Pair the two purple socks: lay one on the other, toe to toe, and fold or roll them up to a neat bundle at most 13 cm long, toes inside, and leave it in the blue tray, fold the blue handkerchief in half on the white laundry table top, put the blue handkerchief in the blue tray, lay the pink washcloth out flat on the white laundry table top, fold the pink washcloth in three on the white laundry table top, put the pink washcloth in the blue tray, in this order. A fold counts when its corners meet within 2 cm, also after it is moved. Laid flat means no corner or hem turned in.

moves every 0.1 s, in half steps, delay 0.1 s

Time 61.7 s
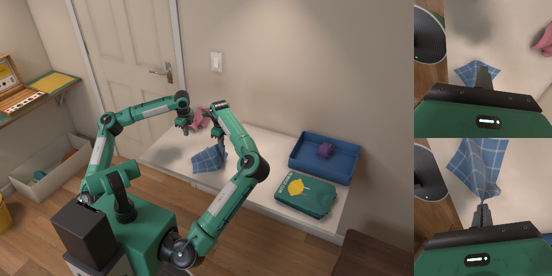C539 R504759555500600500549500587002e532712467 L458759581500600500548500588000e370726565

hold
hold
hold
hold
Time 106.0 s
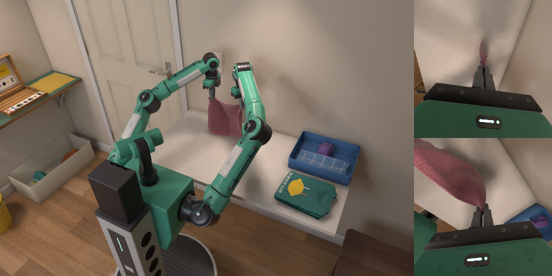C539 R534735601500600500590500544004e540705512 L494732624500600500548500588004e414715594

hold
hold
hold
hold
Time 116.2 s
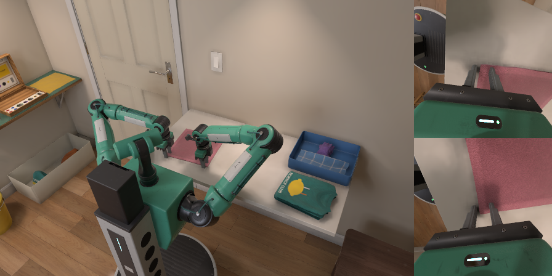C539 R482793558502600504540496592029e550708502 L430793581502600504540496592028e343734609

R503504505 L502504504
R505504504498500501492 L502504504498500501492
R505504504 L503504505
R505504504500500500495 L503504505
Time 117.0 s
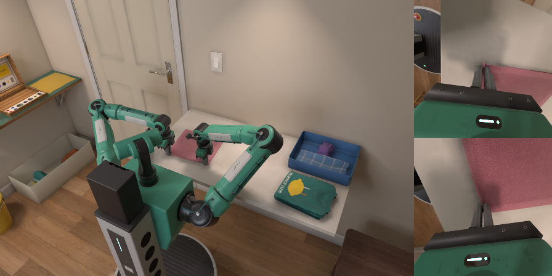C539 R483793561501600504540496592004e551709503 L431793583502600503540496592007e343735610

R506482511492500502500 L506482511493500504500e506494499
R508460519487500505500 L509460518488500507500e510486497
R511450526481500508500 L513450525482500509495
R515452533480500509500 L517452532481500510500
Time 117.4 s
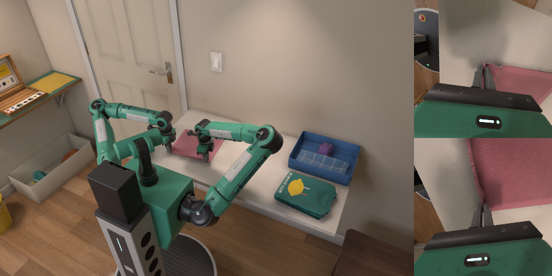C539 R484787564498600496540504592004e551711505 L433788586498600496540504592005e345733610

R518464547480500509500 L525462546480500509500
R524476557478500510500e486522546 L529474557480500509500
R526492561476500511500e484530554 L528492560477500512500
R527506558476500511500e482540560 L526508557475500513500
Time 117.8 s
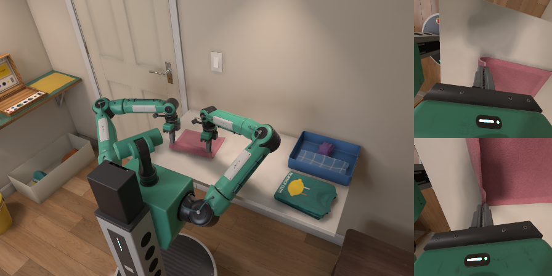C539 R489781575491598480539522590004e548715514 L438781597492598480539522589003e352734612

R525522555474500511500e482550564 L526522552474500511500
R522530549474500511500e480554565 L524530549476498511500
R518534538478500510500e483550552 L518534538481500510500
R513532525485500506500 L511532526484500509500
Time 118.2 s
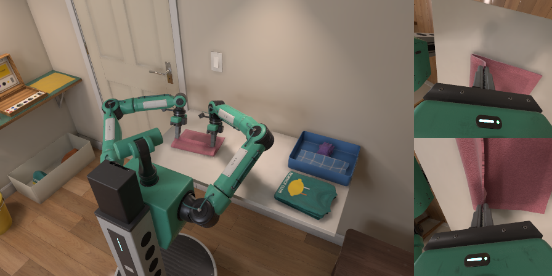C539 R494786587483591462536542583004e544726526 L443786609484591462536542583003e362740616

R507518512493500504500 L507518512
hold
hold
hold
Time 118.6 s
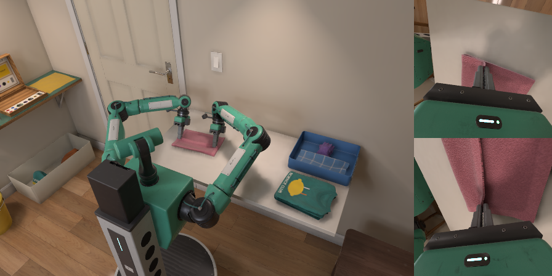C539 R495789590481588457535547581004e543728529 L444790612481588457535547581003e364742617

R501500497
hold
hold
L502498499
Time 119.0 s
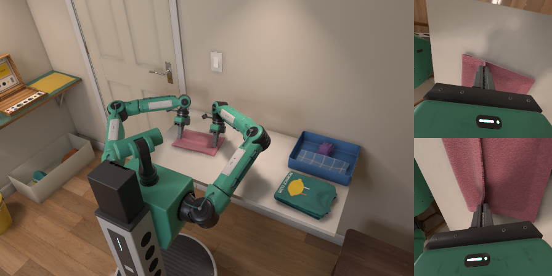C539 R495789589481588457535547581004e543728528 L444790612481588457535547581003e364742617

hold
hold
hold
R502498504500500500510 L503498501500500500510
R504498507500500500518 L503498505500500500519
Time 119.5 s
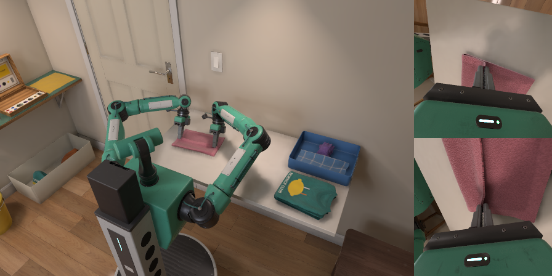C539 R495789589481588457535547581008e543729529 L444790612481588457535547581003e364742617

R504496507 L504496507
R506494506500500500517 L504494507500500500517
R505494504 L503494505
R506492506 L502492508
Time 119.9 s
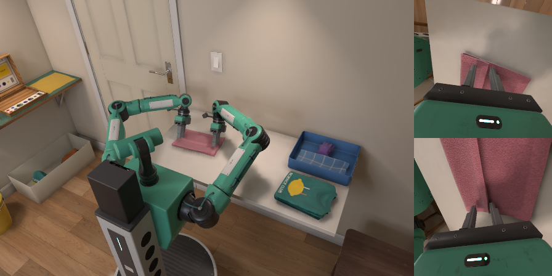C539 R496789591481588457535547581039e542729529 L445789614481588457535547581039e365742617

R507480512 L505480513
R510466519502500499500 L510466519e520482496
R513460525507500496500 L513460525507500496500
R519464526517500493496 L515462528517500493496
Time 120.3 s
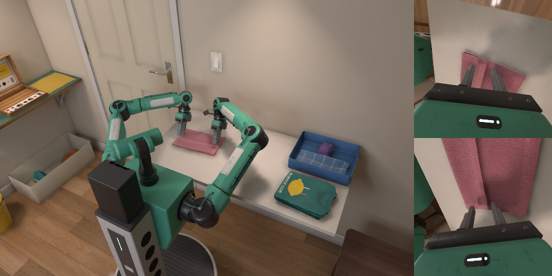C539 R498784595482589458535546582039e540727531 L447784618482589457535546581039e368739616

R521468527526500489500 L514468531526500489500
R526470527531500486497 L515470533531500486497
R526472527534500486500e505468475 L515472533533500485500
R526474527535500486497 L517472532535502486497
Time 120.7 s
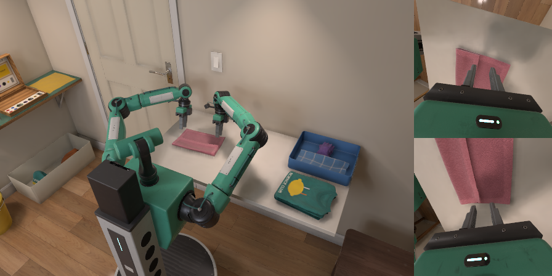C539 R503777601490596476538527588032e540721526 L450778625490596475538527588032e366734614

R526474527534500484500 L516472530535502486500
R525476525531500486500 L513472529531500486500e488480491
R515484515520500491500 L509482518519500490500
R506494503 L504492507
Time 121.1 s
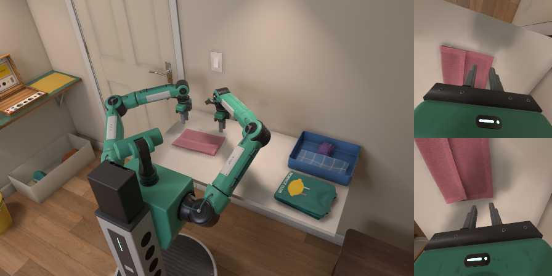C539 R508772607500600499540501592029e542716521 L453772632499600499540502592029e364730612

hold
L499500498
hold
hold
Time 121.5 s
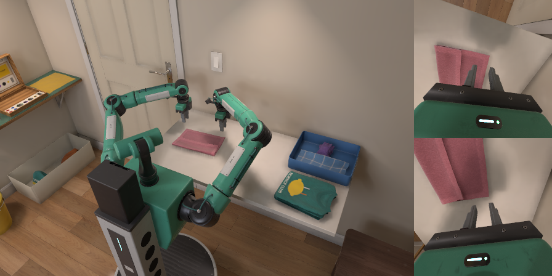C539 R509772608500600500540500592029e542716521 L453772632500600500540500592029e363730612

hold
R501498497 L500500496
hold
hold
hold
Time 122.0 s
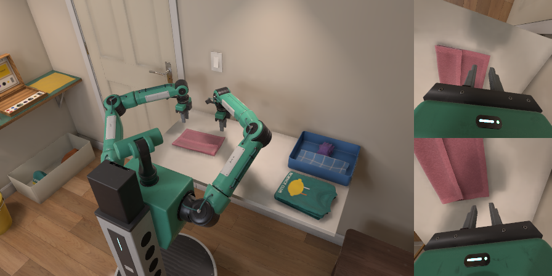C539 R509772608500600500540500592029e542716521 L453772632500600500540500592029e363730612

R495542507498500501500 L503542505498500501500
R492582518495500503500 L507582510495500503500
R493590520e495542537 L507590512e513538516
R495566512498500501500 L506566506498498501500e507524510
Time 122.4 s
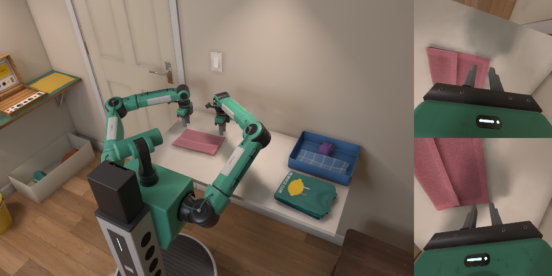C539 R508786611499600497540503592029e542722526 L454786634499600497540503592029e365736615

R496542500 L501542497
R499532498 L501530497500500500500
R501518497 L499518498
hold
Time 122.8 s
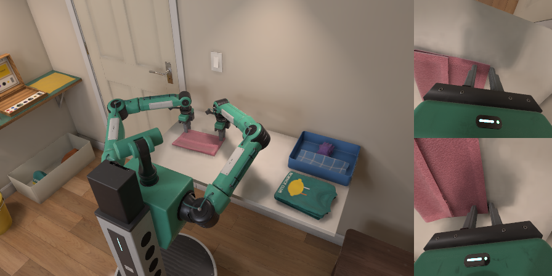C539 R507793611499600497540503592029e542725527 L454793634499600497539504592029e365739616

hold
hold
R500504496500498500493 L500504496500500500492
R499504494500498500490 L499504494500500500490
R498502492500500500492 L496504493500500500490
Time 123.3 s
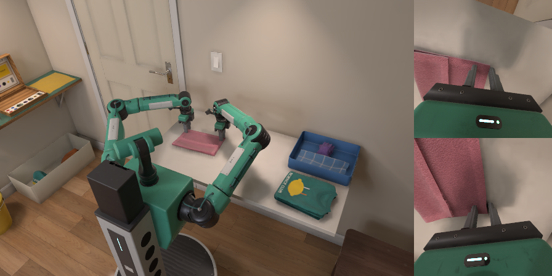C539 R507793611499600497539503592020e543725527 L454793634499600497539503592019e364739616

R498504492500500500491 L495504491501500502491
R498504492500500500495 L495504491501500502496
R498504492500500500495 L495504491500500500495
R495504491 L497504490
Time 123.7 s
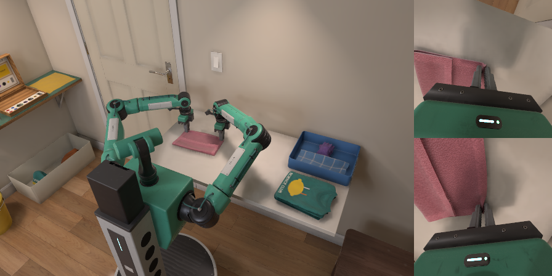C539 R506793609498600497539503592004e543725526 L453793632499600497539503592005e363739616

R495504491 L497504490
R497504490 L497504490
R497500490 L495500491
R495482487505500497490 L495484487504500500490
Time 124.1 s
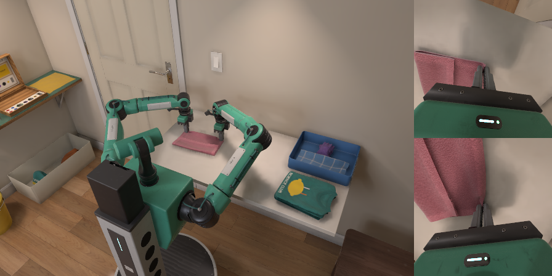C539 R506793608498600498539503592004e544724525 L453793631499600497539503592005e362739616

R492462481511500494500 L492462481512500496500
R489448474514500492500 L490446473517500493500e477470487
R486448469516500491500 L487446468516500491500e474468485
R483460459519500492500 L482460458516502491500
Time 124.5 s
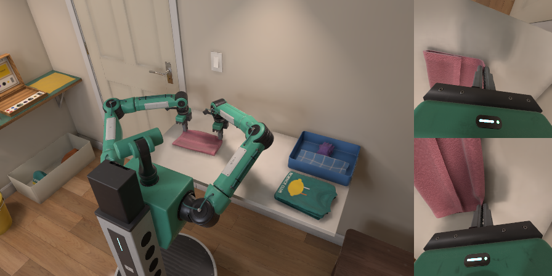C539 R504785604503600505539494592003e545717518 L451785627502600506539494592004e357734613

R477470449519500492500 L475472445519500492500
R472478440519500492500e507460449 L472480435519500492500
R473486437517500493500 L472484435518500491500
R474500439519500492500 L472500435518500491500
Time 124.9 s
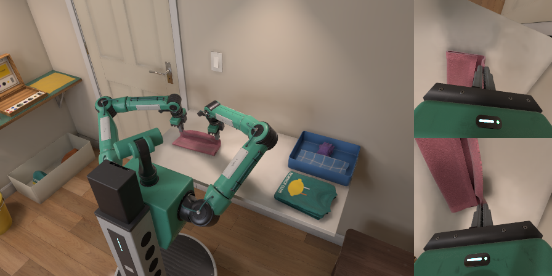C539 R499779595508598518539481590003e547710510 L447780617508598518539481590004e351731611

R476514443522500490500 L474514439520500491500e471492488
R478524446524500489500 L474524443522502490500e476494490
R480528450521500489500 L476526447522502490500e481498494
R483530459518500491500 L479530457518500491500
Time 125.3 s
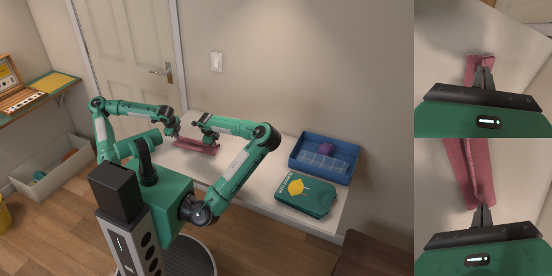C539 R493783582515592535536462585003e547702499 L441783603515593535537462585004e343729608

R488530470515500494500 L486530469514500492500
R495520482 L493518483
hold
hold
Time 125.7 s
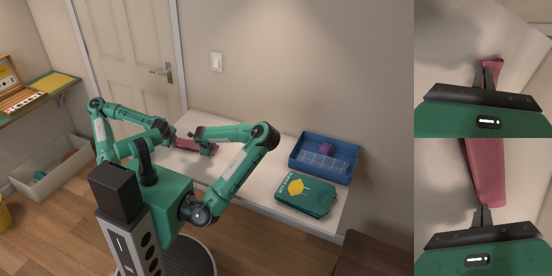C539 R491788576518588543535453581003e546701498 L438788598519589542535453581004e343730608

hold
L499500498502500499500
R499498498502500499500
hold
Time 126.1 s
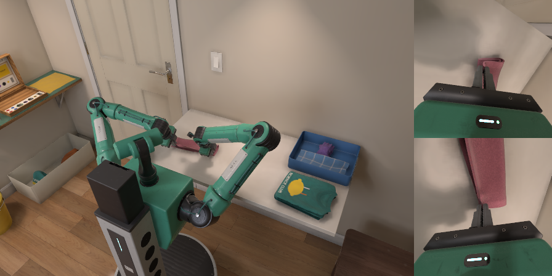C539 R491788576518589543535453581003e546701498 L438788598519588543535453581004e343730608

hold
hold
R499498494500500500510 L499498494500500500510
R497498490500500500519 L497496490500500500518
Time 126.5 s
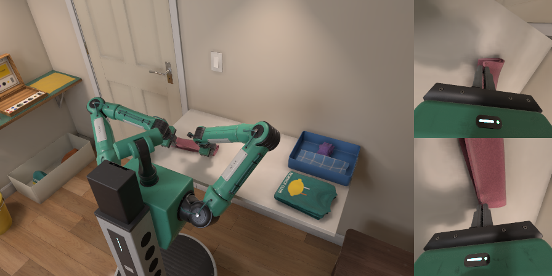C539 R491788576519588543535453581005e546701498 L438788597519588543535453581010e343730608

R496496488 L494496489
R497494490500500500517 L494496489500500500517
R498494492 L495494491
R497492490 L495490491
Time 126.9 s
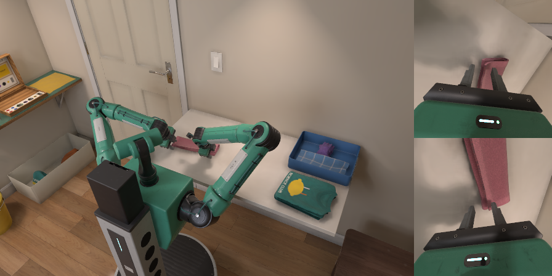C539 R491787575519588543535453581039e546701497 L437788596519588543535453581039e342730607

R495480482e493486483 L493478483
R492466477e494484476 L490466478
R494462480493500504500 L493462483493500504500
R502466492483500507503 L499466498484500509500
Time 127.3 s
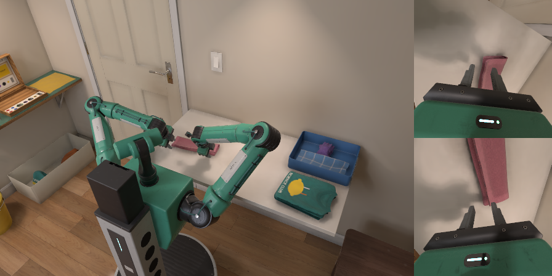C539 R489781571518589541535455582039e546698493 L435782592519589541535455582039e341727606

R513472507476500511500 L508474514477498512500
R519476515469500514500 L510478522472498515500
R522478515467500515500 L512478523467500515500e517502507
R520478516467500515500 L513476525467500515503e523500508
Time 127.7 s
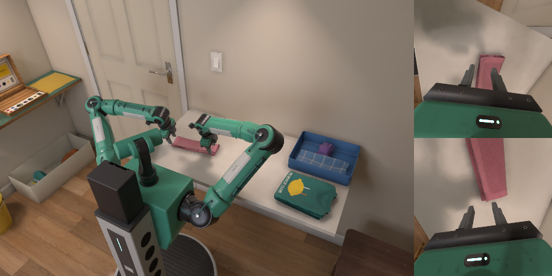C539 R493776573509597521538477589042e550703495 L437776596509597521538477590039e343727606

R517476516466500514500 L511476524467500515500e528502510
R517478516468500513500 L511480521469500514500
R512488509481500508500 L508488514482500509500
R505496502495500503500 L502494504495500503500
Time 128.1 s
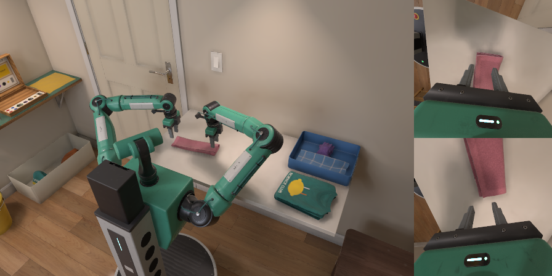C539 R497772577500600500539500592042e550707501 L440773601500600500540500592042e348728608

hold
R498496496
hold
hold
L502500499
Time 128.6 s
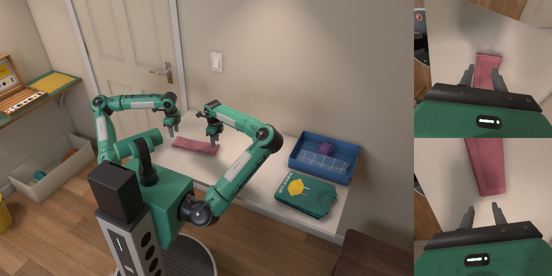C539 R497772577500600500539500592042e550707501 L439772601500600500540500592042e348728608

R500500500 L503500501
L500498500
hold
L499498498
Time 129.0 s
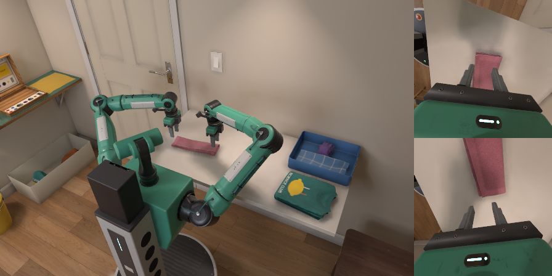C539 R497772577500600500539500592042e550707501 L440773601500600500540500592042e348728608

hold
R489516501506498499500 L501516493506498499500
R470546512517494493500e488498516 L504546482517492493500
R460564515520492491500e481496524 L504564478521492489500
R467558511519492492500 L501558481518494491500
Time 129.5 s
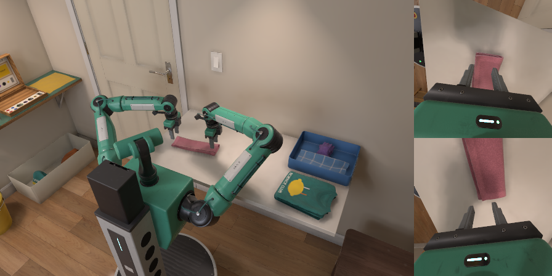C539 R493779579503600508536491593042e548707504 L440779599503600508536492593042e347729609

R483546507512496496500 L502546490509496495500
R496538502 L503536496504498498500
R500532500 L502530499
R499528498 L499528498e502508504
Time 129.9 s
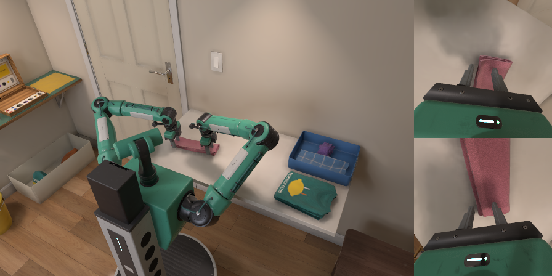C539 R489788580506599515534484593042e547708507 L441788598506599514534485593042e348732610

R499522498 L499522498
R501510497 L499510498
hold
hold
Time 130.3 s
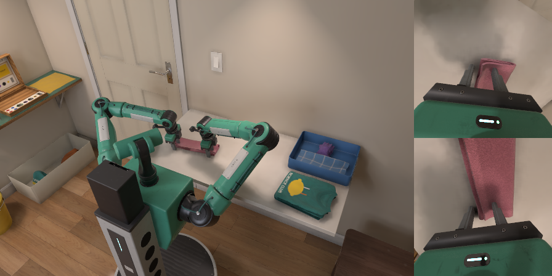C539 R489792580506599515534484593042e547710508 L441792598506599515533484593042e348732610

R501504502498500501490 L501506502500500500490
R502504504498500501481 L503506505500500500481
R503504505 L503506505
R502506504497500499490 L502506504498500501490
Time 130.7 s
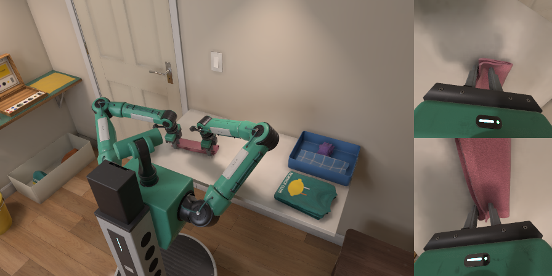C539 R490792581506599516534484593024e547710509 L441792599506599515533484593024e348733610

R503506505 L504506507
R505506504498500501492 L502508508498500501491
R506508506498500501492 L503508510
R506508508498500501493 L503508510498500501494
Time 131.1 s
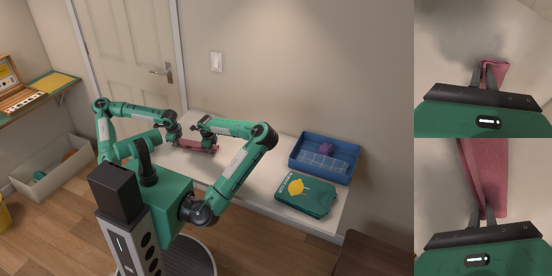C539 R490792582506599515534484593013e547710509 L441792600506599515533484593012e348733611

R505508509500500500493 L503508510501500502494
R506506506500500500494 L503508510501500502495
R506496508 L506498511500500500495
R507484512 L507486512498500501495
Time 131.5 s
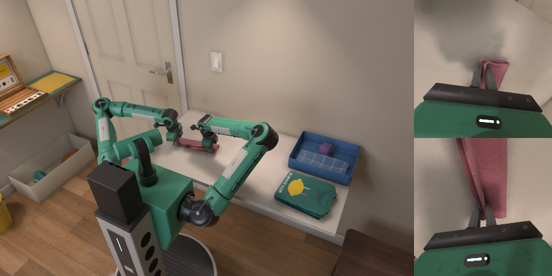C539 R490791584505599515534484593012e547711510 L442792601506599515534484593009e349733611

R507462517e490488498 L507464517
R508438519e488480495 L508440519
R506414520e487480493 L510416519502500499500
R510402522e487480493 L513404520
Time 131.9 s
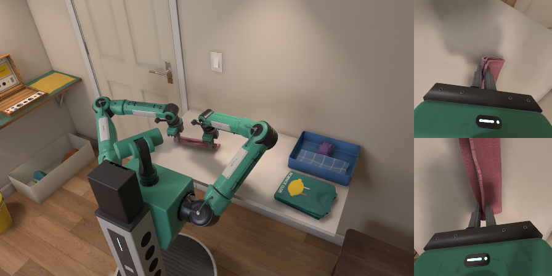C539 R492782588505599515534484593011e545707508 L444782606505599514534485593007e350729609

R521406518e490482490 L524406519
R533418512 L537416514
R556440499498502501500 L558438503499502503500
R577460486495506503500 L579460494496506505500e585470498
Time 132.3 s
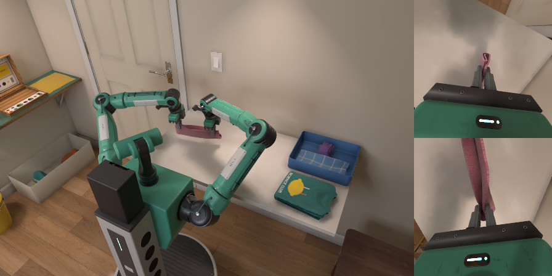C539 R497763592505599515534484593011e545705504 L450764609506599514534485593007e358722608

R591476476493508504500 L599478485495508503500e600476496
R600484471494508501500 L607486479495506503500e610484493
R604488469494506501500 L607490479495506503500e613492491
R601490468494506501500 L607488479496508502500e613498487
